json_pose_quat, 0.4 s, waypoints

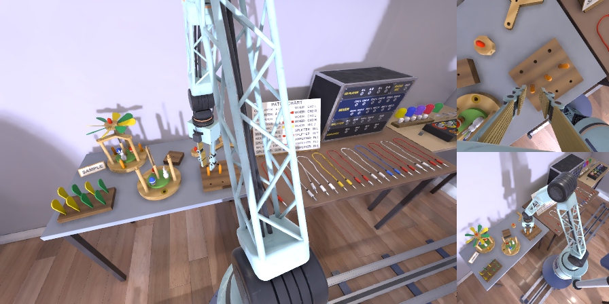R 514 -299 107, -1 0 -100, -99 -13 1, 38. Base. Camera 32 144 722, 48 -60 -64, -78 -62 0
{"arm": {"position": [0.514, -0.299, 0.107], "rotation": [0.002, 0.750, -0.661, -0.002], "gripper": 0.038}, "base": [0.000, 0.000, 0.000]}

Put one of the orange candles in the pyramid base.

{"arm": {"position": [0.515, -0.298, 0.072], "rotation": [0.002, 0.750, -0.661, -0.003], "gripper": 0.007}}
